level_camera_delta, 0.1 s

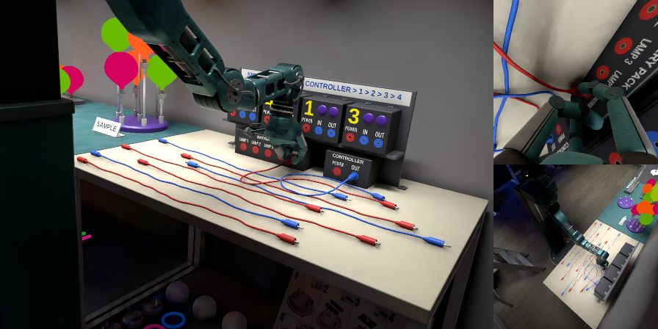R 147 335 1152, 30 86 41, 51 -51 69, 21, tips 0 30 106, 12 7 151, -11 6 150. Base. Camera 367, 2 29 96, 100 -8 0

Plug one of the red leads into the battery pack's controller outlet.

R503499505500500500501t500500500i477487484m523487483 B500500500
